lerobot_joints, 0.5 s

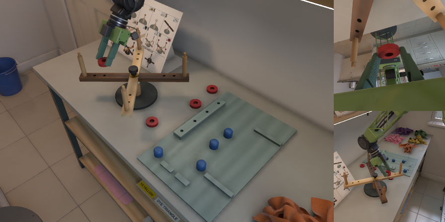R joints -9 36 102 -5 77 -6, 706 79 214, -55 -17 -82, 30 -95 0, 47. Torso joints 666. Base. Camera 562 -791 773, 30 66 -69, 90 -43 -2
{"j1.pos": -8.8, "j2.pos": 36.5, "j3.pos": 101.8, "j4.pos": -5.1, "j5.pos": 76.8, "j6.pos": -5.8, "grip.pos": 45, "t1.pos": 666.1, "forward.pos": 0.0, "left.pos": 0.0, "turn_left.pos": 0.0}

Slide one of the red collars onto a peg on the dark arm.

{"j1.pos": -12.5, "j2.pos": 33.7, "j3.pos": 104.1, "j4.pos": -2.7, "j5.pos": 77.9, "j6.pos": -3.6, "grip.pos": 40, "t1.pos": 666.1, "forward.pos": 0.0, "left.pos": 0.1, "turn_left.pos": 0.0}
